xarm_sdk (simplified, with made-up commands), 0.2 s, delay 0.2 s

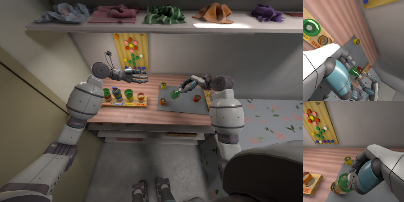R 597 -312 212, 10 61 -78, 97 -25 -6, 21, tips 22 38 153, 34 78 154, 9 79 154. L 633 -46 334, -16 -99 0, -46 8 88, 80, tips 22 -8 153, 34 -108 155, 9 -108 154. Base. Head -8 53. Camera 123 -12 745, 60 -9 -80, -15 -99 0
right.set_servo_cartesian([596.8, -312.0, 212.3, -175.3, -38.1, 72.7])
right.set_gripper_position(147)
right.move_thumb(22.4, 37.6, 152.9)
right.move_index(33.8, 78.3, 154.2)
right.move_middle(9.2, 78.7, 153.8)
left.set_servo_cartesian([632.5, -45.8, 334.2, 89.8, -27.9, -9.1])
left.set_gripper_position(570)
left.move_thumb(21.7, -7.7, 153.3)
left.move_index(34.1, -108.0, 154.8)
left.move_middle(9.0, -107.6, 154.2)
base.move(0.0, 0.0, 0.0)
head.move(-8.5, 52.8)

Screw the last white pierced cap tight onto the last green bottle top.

right.set_servo_cartesian([606.8, -239.9, 286.5, -229.8, -56.0, 134.6])
right.set_gripper_position(40)
right.move_thumb(23.4, 58.6, 146.9)
right.move_index(31.9, 67.5, 151.2)
right.move_middle(8.8, 68.6, 149.8)
left.set_servo_cartesian([639.8, -52.8, 338.1, 89.8, -24.9, -10.0])
left.set_gripper_position(574)
left.move_index(34.0, -108.2, 154.8)
base.move(0.1, 0.0, 0.0)
